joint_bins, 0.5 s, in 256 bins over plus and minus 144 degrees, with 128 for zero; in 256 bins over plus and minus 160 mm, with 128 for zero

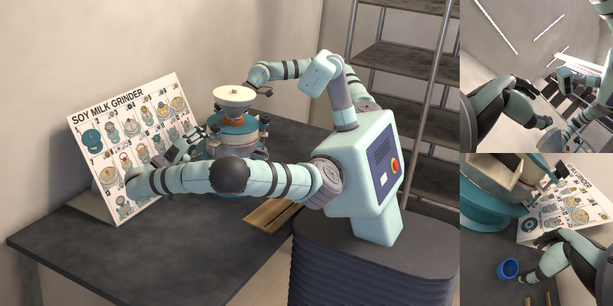R joints 114 80 -88 96 -78 57 142, 625 -204 145, 0 0 -100, 54 84 0, 62, tips 13 2 105, 20 76 106, 5 77 105. L joints -31 122 29 89 -14 149 0, 428 317 318, -23 -96 -16, 18 12 -98, 47, tips 13 -9 104, 18 -68 105, 4 -69 105. Torso joints 73. Base. Camera -294 1413 978, 44 -77 -46, -85 -52 5

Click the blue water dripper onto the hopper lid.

122 126 127 129 126 119 133 195 128 128 128 128 128 128 128 128 128 128 128 128 128 128 128 128 149 128 128 128 128 128 128 128 128 128 128 128 128 128
